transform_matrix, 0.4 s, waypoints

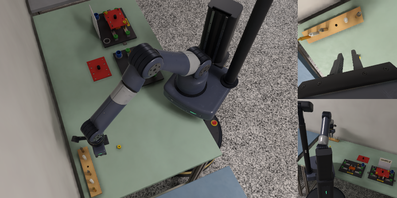R 577 -159 940, 1 -1 -100, -60 -80 0, 25. Base. Camera 800 259 2134, -41 -28 -87, -56 83 -1
matrix: 0.797 -0.604 0.006 0.577 -0.604 -0.797 -0.006 -0.159 0.009 0.001 -1.000 0.940; gripper: 0.025
base: 0.000 0.000 0.000

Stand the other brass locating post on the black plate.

matrix: 0.839 -0.544 0.010 0.726 -0.544 -0.839 -0.006 -0.094 0.012 0.000 -1.000 0.922; gripper: 0.029
base: 0.000 0.000 0.001
